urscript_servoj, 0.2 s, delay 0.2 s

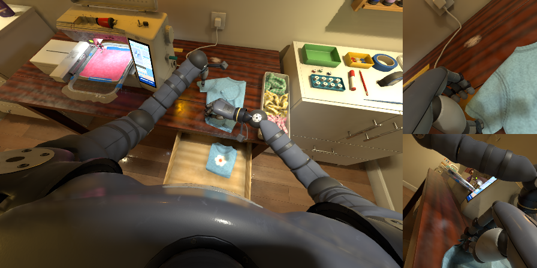R joints 22 28 -48 98 92 -34 -60, 461 49 255, 16 60 -78, 21 76 62, 0, tips 11 40 124, 21 50 126, 1 51 126, -13 47 122, -28 49 109. L joints 42 9 -36 76 7 -75 37, 671 104 258, 3 0 -100, -100 -8 -3, 44, tips 15 -17 125, 21 -76 125, 4 -76 126, -13 -77 121, -28 -79 110. Torso joints 659. Base. Camera 110 11 802, 41 8 -91, 19 -98 0
servoj([0.3903, 0.4805, -0.8339, 1.7139, 1.6014, -0.5874, -1.0459]) # right
rq_move(255) # right
set_thumb([0.011, 0.040, 0.124]) # right
set_index([0.021, 0.050, 0.126]) # right
set_middle([0.001, 0.051, 0.126]) # right
set_ring([-0.013, 0.047, 0.122]) # right
set_little([-0.028, 0.049, 0.109]) # right
servoj([0.7304, 0.1587, -0.6243, 1.3221, 0.1256, -1.3108, 0.6531]) # left
rq_move(138) # left
set_thumb([0.015, -0.017, 0.125]) # left
set_index([0.021, -0.076, 0.125]) # left
set_middle([0.004, -0.076, 0.126]) # left
set_ring([-0.013, -0.077, 0.121]) # left
set_little([-0.028, -0.079, 0.110]) # left
set_torso([0.659])
set_base([0.000, 0.000, 0.0000])

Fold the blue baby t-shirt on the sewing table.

rq_move(254) # right
set_thumb([0.020, 0.077, 0.103]) # right
set_index([0.019, 0.028, 0.114]) # right
set_middle([0.005, 0.038, 0.119]) # right
set_ring([-0.013, 0.048, 0.122]) # right
servoj([0.7186, 0.1256, -0.6186, 1.2678, 0.0260, -1.3336, 0.7935]) # left
rq_move(136) # left
set_thumb([0.015, -0.017, 0.124]) # left
set_index([0.022, -0.076, 0.125]) # left
set_middle([0.004, -0.077, 0.126]) # left
set_ring([-0.012, -0.076, 0.121]) # left
set_little([-0.028, -0.078, 0.109]) # left
set_base([0.000, 0.000, -0.0003])
